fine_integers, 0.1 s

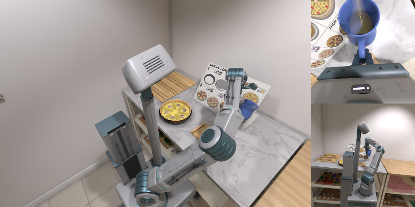R 76 582 189, 9 14 -99, 78 -63 -2, 13. Base. Camera 358 -87 820, -64 40 -65, 60 79 -10
7600,58240,18879,-27488,-13081,-2184,1254,0,0,0

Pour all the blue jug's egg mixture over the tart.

12939,60856,18634,-26754,-13634,-3352,25,-5,1,1
